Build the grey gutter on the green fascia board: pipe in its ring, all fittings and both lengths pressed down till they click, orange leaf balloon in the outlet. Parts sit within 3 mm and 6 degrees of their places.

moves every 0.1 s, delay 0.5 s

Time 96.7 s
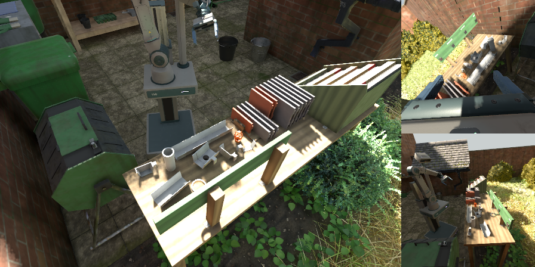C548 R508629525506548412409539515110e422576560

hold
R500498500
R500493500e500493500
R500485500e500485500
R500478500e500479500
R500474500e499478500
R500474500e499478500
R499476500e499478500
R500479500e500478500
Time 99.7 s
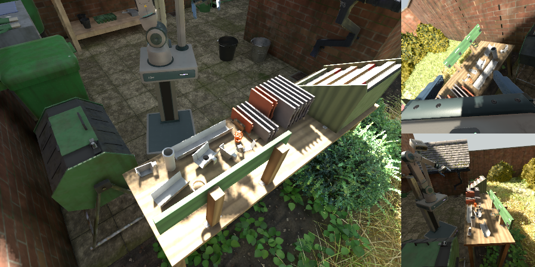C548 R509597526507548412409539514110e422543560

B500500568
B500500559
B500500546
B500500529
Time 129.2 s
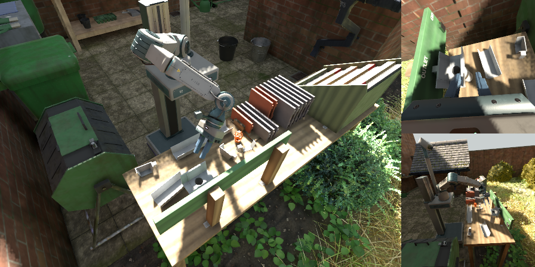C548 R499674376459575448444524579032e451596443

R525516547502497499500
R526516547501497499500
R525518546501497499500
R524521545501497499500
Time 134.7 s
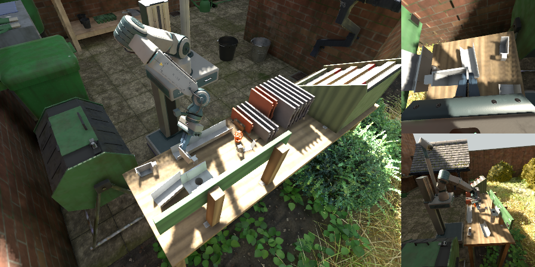C548 R478685390466579449439522576003e434588454

R457476467499502500500
R465482462
R479493455499501500500
R498507450500501501500
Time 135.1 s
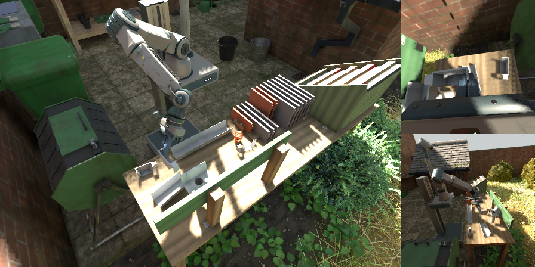C548 R460675377464579450441522577003e426585460

R515517450500502501500
R523521457
R524519466
R519515476
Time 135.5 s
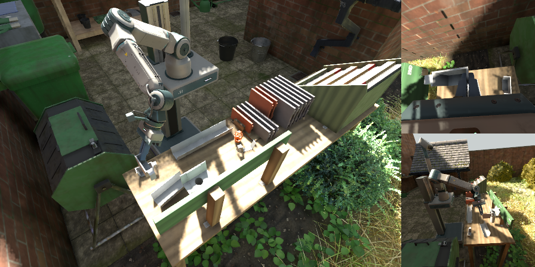C548 R442666363463579451443522579003e422587462

R515512483
R510508489
hold
hold
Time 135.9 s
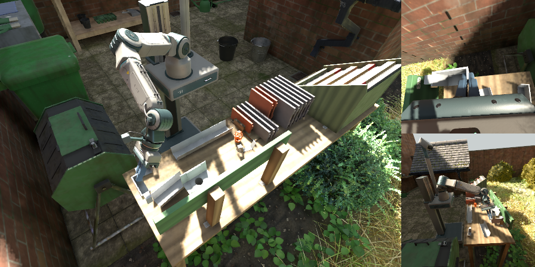C548 R445671343462579452445522580003e431600448

hold
R500500500
hold
R502501498
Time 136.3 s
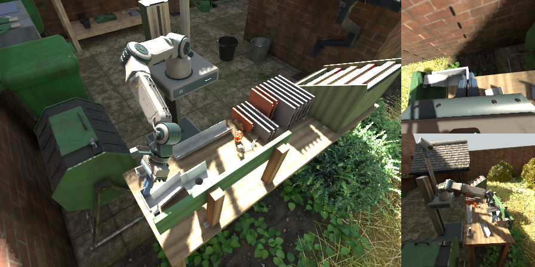C548 R451676335462579452444522580003e439608442

R504502497499500499500
R504505497
R502506498
R501507499
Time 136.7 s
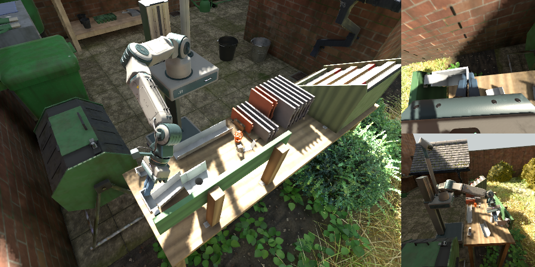C548 R451676335462579452444522580003e439608441

R501509499
R501512500
R500514500
R500515500
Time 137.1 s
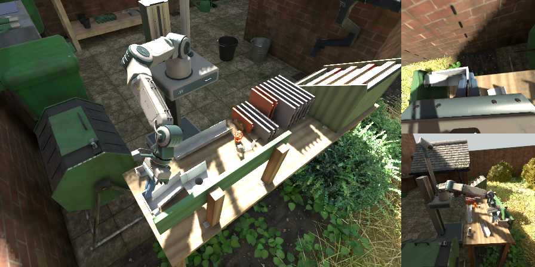C548 R452678334462579451445523580003e439609441

R500515500
R500515500
R500514500
R500516500
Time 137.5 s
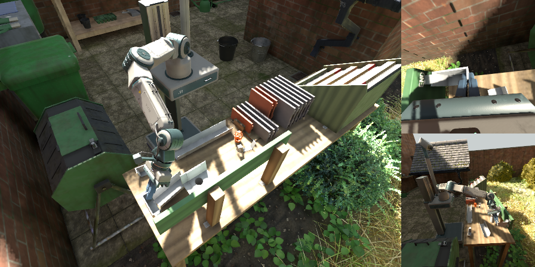C548 R452682334462579451445523580003e440612440

R500520500
R500521500
R500520500
R500514500
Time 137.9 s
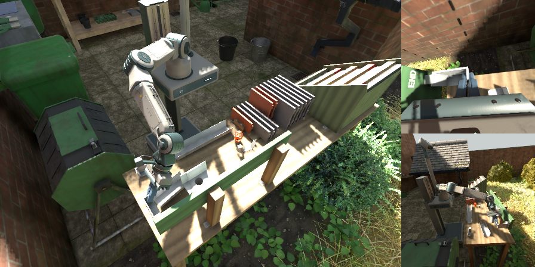C548 R452687334462578450445524580003e440614439

R500507500
R500502500
R500498500
R500497500
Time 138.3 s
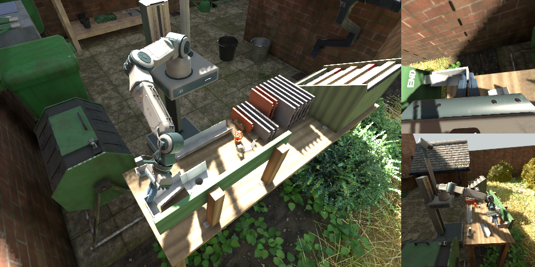C548 R452687334462578450445524580003e440615439

hold
hold
R501497500500500499540
R501497500500500499540
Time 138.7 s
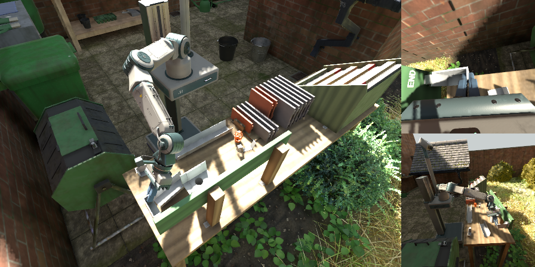C548 R452687334462578451445523580003e440614439

R500498500500500500540
R499501501500500500521
hold
hold
R501496502
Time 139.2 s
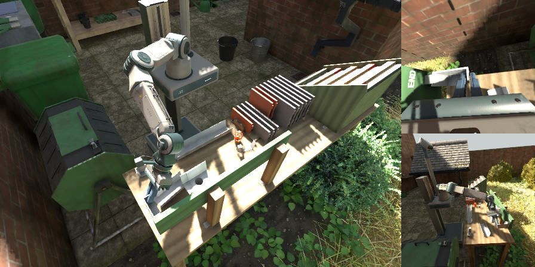C548 R452686334462579451445523580024e440614439

R503489505
R505477511
R507467518501500500500
R502474527502500499500
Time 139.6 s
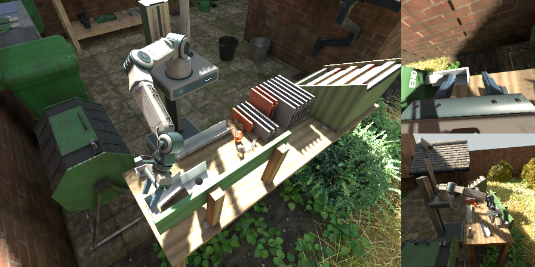C548 R452686334462579451445523580061e440614439

R489494538505501498500
R477516545507502497500
R472527545509502496500
R472533544510502495500
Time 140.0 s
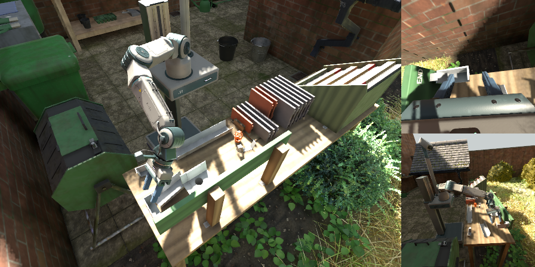C548 R454680337462579451445523580061e439610441

R472534543511503495500
R471535543512503495500
R472535543512503495500
R473535542511503494500
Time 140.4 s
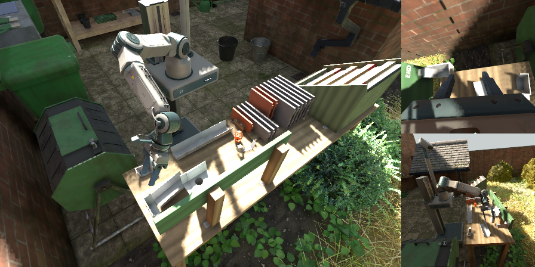C548 R449679352464583457447519582061e430600448

R474536540510503495500
R475538536509502496500
R477541531508502496500
R483538521505501497500
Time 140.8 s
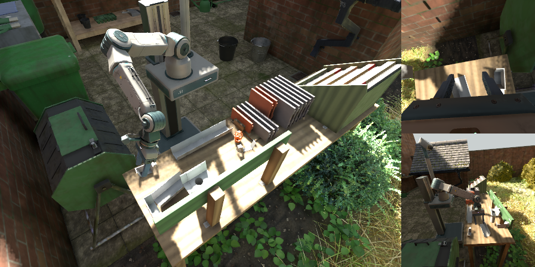C548 R437693370469591472451510586061e418601456

R490532510503501498500
R496521503
R499509500
hold
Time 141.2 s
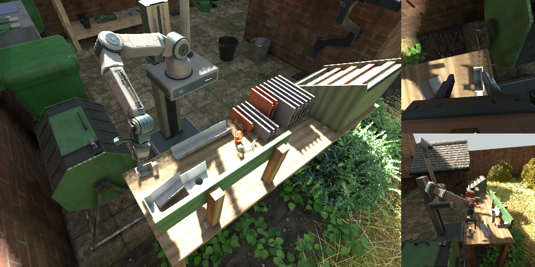C548 R427708386475596485454502589061e407606462

hold
hold
R499510499
R498520499
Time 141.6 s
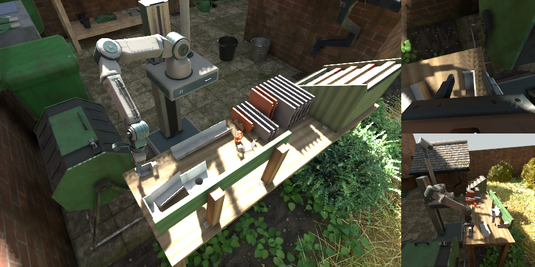C548 R424719390477597489455499589061e403614463

R498527499
R498526499
R498522499
R498517499
R499509500
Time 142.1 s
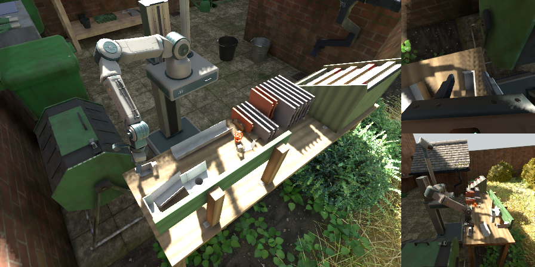C548 R423720390477597489455499589061e403615462

hold
R500500500
hold
R500500500500500500460
